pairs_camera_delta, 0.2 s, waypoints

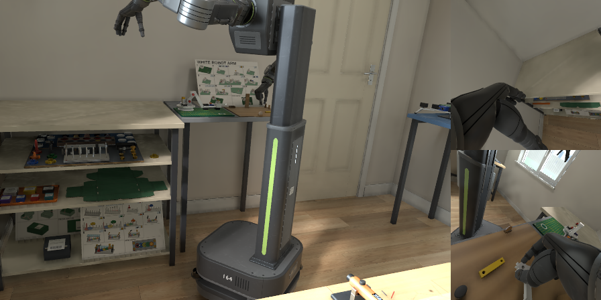R 217 -272 2153, 4 99 16, -74 14 -66, 6, tips 13 26 105, 13 51 106, 6 37 53, -8 35 48, -18 34 43. L -342 -429 1369, -6 96 29, 86 20 -46, 81, tips 13 10 103, 18 -89 104, 3 -90 105, -11 -90 102, -24 -88 86. Base. Camera 1205, 6 -96 -29

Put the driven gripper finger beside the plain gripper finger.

R: position x=-69 y=-27 z=-18 rotation rx=-1.4 ry=+12.3 rz=+4.2 grip=-6 thumb thumb_x=+1 thumb_y=+12 thumb_z=-3 index index_x=+2 index_y=-12 index_z=-4 middle middle_x=+0 middle_y=+0 middle_z=+0 ring ring_x=+0 ring_y=+0 ring_z=+0 little little_x=+1 little_y=-1 little_z=+0 | L: position x=+0 y=+0 z=+0 rotation rx=+0.0 ry=+0.0 rz=+0.0 | base forward=+0 left=+0 turn_left=+0.0
